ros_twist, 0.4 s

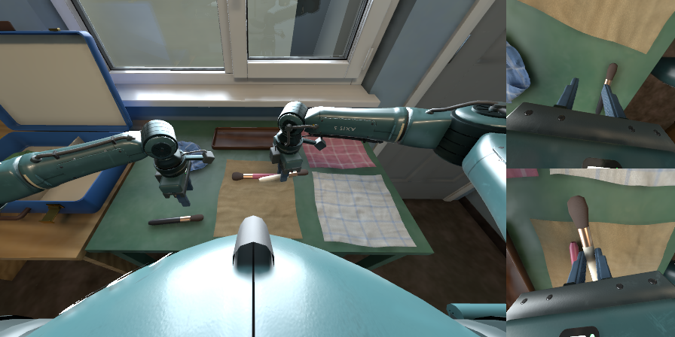R 463 -92 815, -1 0 -100, -98 -22 1, 18. L 386 192 818, -1 1 -100, -100 -7 0, 44. Base. Head 0 50. Camera 107 0 1268, 65 0 -76, 0 -100 0

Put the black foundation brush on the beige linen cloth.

right_twist: {linear: {x: -0.008, y: 0.163, z: -0.039}, angular: {x: -0.01, y: 0.00, z: -0.51}}
right_gripper: {position: 0.012}
left_twist: {linear: {x: -0.095, y: 0.074, z: -0.047}, angular: {x: -0.01, y: 0.00, z: 0.05}}
left_gripper: {position: 0.044}
cmd_vel: {linear: {x: 0.000, y: 0.000}, angular: {z: 0.000}}
head: {pan: 0.00, tilt: 0.00}
